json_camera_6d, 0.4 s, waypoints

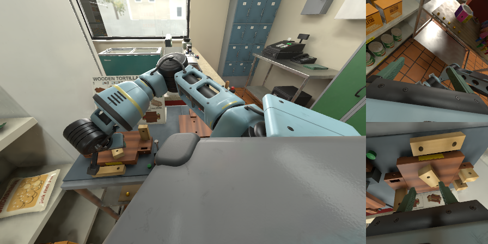R -282 102 508, -17 31 94, -97 12 -22, 58. L -162 639 220, -20 6 98, 88 -43 20, 110. Base. Head -66 40. Camera 1347, 0 -77 -64
{"right": {"position": [-0.282, 0.102, 0.508], "rotation": [0.183, 0.943, -0.278, -0.968, 0.123, -0.221], "gripper": 0.058}, "left": {"position": [-0.162, 0.639, 0.220], "rotation": [-0.432, -0.901, -0.037, 0.879, -0.430, 0.205], "gripper": 0.110}, "base": [0.000, 0.000, 0.000], "head": [-1.158, 0.698]}

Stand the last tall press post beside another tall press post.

{"right": {"position": [-0.279, 0.116, 0.511], "rotation": [0.427, 0.900, -0.083, -0.832, 0.355, -0.427], "gripper": 0.058}, "left": {"position": [-0.162, 0.639, 0.220], "rotation": [-0.432, -0.901, -0.037, 0.879, -0.430, 0.205], "gripper": 0.110}, "base": [0.000, 0.000, 0.000], "head": [-1.157, 0.699]}
